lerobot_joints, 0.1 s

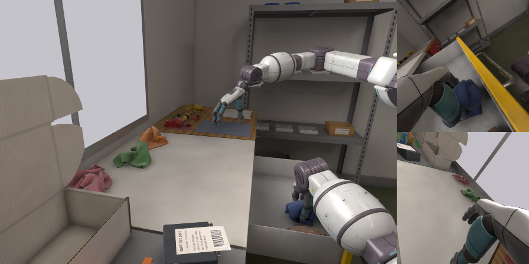R joints 139 63 -114 106 90 -43 9, 762 -280 942, 0 0 -100, 82 57 0, 100, tips 21 -2 154, 30 118 155, 6 118 155. L joints 55 44 -53 129 60 -68 -23, 443 22 694, -1 0 -100, -6 100 0, 27, tips 22 -35 153, 30 -83 155, 6 -82 155. Torso joints 374. Base. Camera 643 896 1273, 21 -93 -31, -97 -23 1
{"right_j1.pos": 139.3, "right_j2.pos": 62.6, "right_j3.pos": -114.1, "right_j4.pos": 105.7, "right_j5.pos": 89.9, "right_j6.pos": -43.0, "right_j7.pos": 9.1, "right_grip.pos": 84, "right_thumb_x.pos": 20.8, "right_thumb_y.pos": -2.5, "right_thumb_z.pos": 153.5, "right_index_x.pos": 30.1, "right_index_y.pos": 118.1, "right_index_z.pos": 154.8, "right_middle_x.pos": 5.6, "right_middle_y.pos": 118.5, "right_middle_z.pos": 154.8, "left_j1.pos": 54.9, "left_j2.pos": 44.0, "left_j3.pos": -53.1, "left_j4.pos": 129.1, "left_j5.pos": 60.0, "left_j6.pos": -67.6, "left_j7.pos": -23.3, "left_grip.pos": 23, "left_thumb_x.pos": 21.7, "left_thumb_y.pos": -34.8, "left_thumb_z.pos": 152.9, "left_index_x.pos": 29.5, "left_index_y.pos": -82.9, "left_index_z.pos": 155.1, "left_middle_x.pos": 5.9, "left_middle_y.pos": -81.6, "left_middle_z.pos": 154.9, "t1.pos": 373.8, "forward.pos": 0.0, "left.pos": 0.0, "turn_left.pos": 0.0}

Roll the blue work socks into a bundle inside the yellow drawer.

{"right_j1.pos": 139.3, "right_j2.pos": 62.6, "right_j3.pos": -114.1, "right_j4.pos": 105.7, "right_j5.pos": 89.9, "right_j6.pos": -43.0, "right_j7.pos": 9.1, "right_grip.pos": 84, "right_thumb_x.pos": 20.9, "right_thumb_y.pos": -2.4, "right_thumb_z.pos": 153.6, "right_index_x.pos": 30.0, "right_index_y.pos": 118.4, "right_index_z.pos": 154.8, "right_middle_x.pos": 5.6, "right_middle_y.pos": 118.7, "right_middle_z.pos": 154.8, "left_j1.pos": 54.9, "left_j2.pos": 43.7, "left_j3.pos": -53.2, "left_j4.pos": 129.0, "left_j5.pos": 59.7, "left_j6.pos": -67.6, "left_j7.pos": -23.2, "left_grip.pos": 22, "left_thumb_x.pos": 21.5, "left_thumb_y.pos": -35.6, "left_thumb_z.pos": 152.7, "left_index_x.pos": 29.6, "left_index_y.pos": -82.4, "left_index_z.pos": 155.1, "left_middle_x.pos": 5.9, "left_middle_y.pos": -81.1, "left_middle_z.pos": 154.8, "t1.pos": 373.8, "forward.pos": -0.1, "left.pos": 0.0, "turn_left.pos": 0.0}
